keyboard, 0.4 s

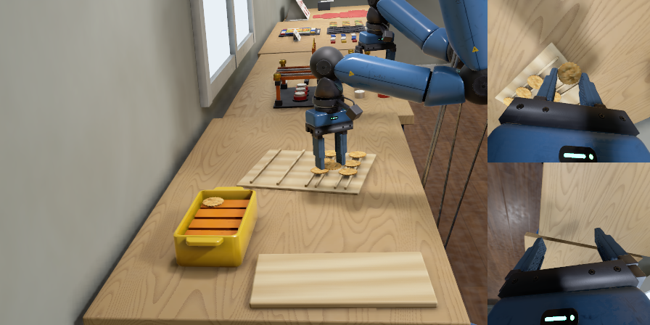R 368 408 1894, -7 99 10, -94 -4 -33, 94. L 162 488 1346, 0 100 0, -94 0 -35, 42. Base. Camera 568, -2 33 94, 100 7 0

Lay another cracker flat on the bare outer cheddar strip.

L> a58 r8 s66 q4 x1
